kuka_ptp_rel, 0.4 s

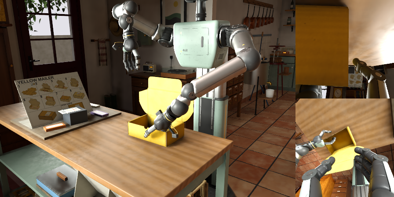R joints 124 34 -108 104 -73 31 -88, 518 -118 354, -1 20 -98, -34 -92 -19, 50, tips 0 -34 145, 23 33 147, 0 33 147, -23 33 147. L joints 73 34 -103 77 -32 24 -43, 585 39 48, 1 -71 -70, 100 -1 2, 40, tips 0 30 145, 23 -28 147, 0 -28 146, -23 -28 146. Torso joints 822. Base. Camera 1420 765 510, -72 -64 -25, -66 75 -3

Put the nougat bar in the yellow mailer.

R: PTP_REL {A1 -0.10, A2 0.05, A3 -0.02, A4 0.09, A5 0.08, A6 -0.13, A7 0.04}
R: GRIP(50.4)
L: PTP_REL {A1 4.17, A2 4.17, A3 -0.12, A4 4.99, A5 -1.97, A6 0.88, A7 1.78}
SET_torso({t1 1.1})
